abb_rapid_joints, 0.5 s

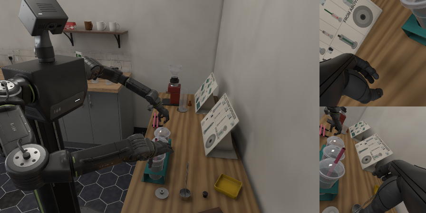R joints 68 32 -79 85 101 -41 -31, 555 6 264, 0 28 -96, 34 90 27, 81, tips 13 -12 103, 18 87 105, 3 91 105, -11 91 102, -23 88 86. L joints -30 66 8 97 45 -46 20, 374 539 111, -18 16 -97, -97 -17 15, 18, tips 13 -24 105, 20 -55 105, 6 -55 105, -8 -33 56, -18 -33 50. Torso joints 928. Base. Camera 786 -600 808, -32 84 -43, 93 37 2
T_ROB_R: MoveAbsJ [68.3,31.6,-79.2,84.5,100.8,-40.6,-30.8], vmax, fine, tool0;
T_ROB_R: g_MoveTo 80.6;
T_ROB_R: Set_thumb [12.7,-11.9,102.8];
T_ROB_R: Set_index [17.8,86.6,105.0];
T_ROB_R: Set_middle [3.2,91.0,104.8];
T_ROB_R: Set_ring [-10.7,90.7,102.0];
T_ROB_R: Set_little [-23.1,87.8,85.7];
T_ROB_L: MoveAbsJ [-30.2,66.5,8.3,96.9,44.5,-45.6,20.3], vmax, fine, tool0;
T_ROB_L: g_MoveTo 17.6;
T_ROB_L: Set_thumb [12.6,-24.4,104.6];
T_ROB_L: Set_index [19.7,-54.6,105.4];
T_ROB_L: Set_middle [5.5,-54.7,105.1];
T_ROB_L: Set_ring [-8.0,-33.5,55.6];
T_ROB_L: Set_little [-18.1,-33.1,49.8];
Set_torso [927.6];
Set_base [0.0,0.0,0.0];

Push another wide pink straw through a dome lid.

T_ROB_R: Set_thumb [12.4,-12.3,102.0];
T_ROB_R: Set_index [17.9,89.5,104.0];
T_ROB_R: Set_middle [3.0,90.2,104.6];
T_ROB_R: Set_ring [-10.7,90.9,101.9];
T_ROB_R: Set_little [-23.3,89.1,84.9];
T_ROB_L: MoveAbsJ [-18.4,64.6,-6.3,88.5,26.0,-58.1,22.2], vmax, fine, tool0;
T_ROB_L: g_MoveTo 17.8;
T_ROB_L: Set_thumb [12.5,-24.3,104.6];
T_ROB_L: Set_index [19.6,-54.1,105.4];
T_ROB_L: Set_middle [5.5,-53.9,105.1];
T_ROB_L: Set_ring [-8.1,-33.4,55.6];
T_ROB_L: Set_little [-17.9,-33.1,49.3];
